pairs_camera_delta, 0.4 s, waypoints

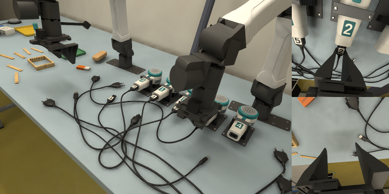R -295 -146 743, -11 86 50, 82 36 -44, 75. L 154 79 575, -12 86 50, 76 40 -51, 19. Camera 1269, 6 -83 -55

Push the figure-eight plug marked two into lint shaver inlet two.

R: position x=+0 y=+0 z=+0 rotation rx=+0.0 ry=+0.0 rz=-0.1 | L: position x=+2 y=-1 z=+2 rotation rx=+0.3 ry=+0.1 rz=-0.1 grip=-10
